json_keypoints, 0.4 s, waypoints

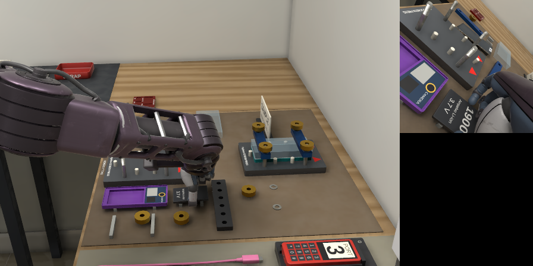R 470 -302 11, 0 0 -100, 38 93 0, 24, tips 14 14 91, 14 65 92, 6 37 57, -9 34 52, -18 33 47. Base. Camera 190 -968 537, 36 80 -48, 91 -42 -2
{"arm": {"points": [470.0, -301.9, 131.1, 462.1, -322.1, 11.0, 478.7, -281.1, 11.1], "thumb": [13.6, 14.0, 90.7], "index": [13.8, 64.9, 91.6], "middle": [5.5, 36.6, 57.3], "ring": [-8.6, 33.8, 51.7], "little": [-18.1, 33.4, 46.6]}, "base": [0.0, 0.0, 0.000]}

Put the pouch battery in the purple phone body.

{"arm": {"points": [441.1, -289.6, 155.2, 434.9, -302.8, 35.1, 445.9, -275.6, 35.2], "thumb": [14.1, 25.0, 87.8], "index": [15.6, 53.8, 87.5], "middle": [5.5, 37.6, 53.9], "ring": [-8.5, 34.8, 48.7], "little": [-17.3, 34.6, 43.6]}, "base": [0.1, -0.1, 0.000]}
